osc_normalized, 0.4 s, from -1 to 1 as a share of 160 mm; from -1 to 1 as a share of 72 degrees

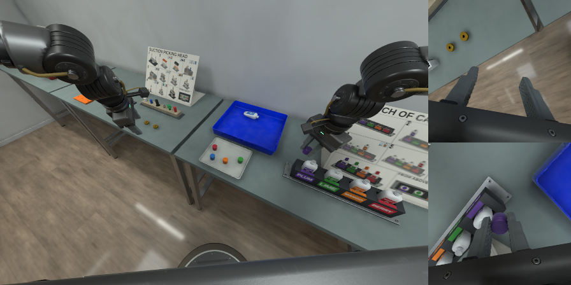R 426 -360 152, 10 1 -99, 93 36 10, 23. L 576 260 182, 34 0 -94, -92 -20 -34, 62. Base. Camera 129 -6 544, 67 -5 -74, -7 -100 0

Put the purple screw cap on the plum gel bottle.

[-0.122, -0.184, 0.018, -0.011, 0.061, 0.261, 1.00, 0.000, 0.000, 0.000, 0.000, 0.000, 0.000, -0.12, 0.000, 0.000, 0.000]
